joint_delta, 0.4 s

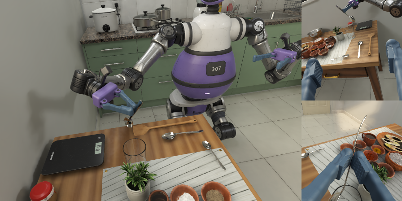R joints 48 44 14 58 -87 90 -59, 611 -513 998, 65 73 -23, 74 -68 -6, 1. L joints 19 28 -7 129 -87 63 -33, 411 93 1002, 24 -97 -7, -97 -24 -5, 100. Torso joints 123. Camera 1068 -516 1321, -83 11 -55, 17 98 -6

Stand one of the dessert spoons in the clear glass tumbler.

R554476499365525502361499 L500500500500501500500500
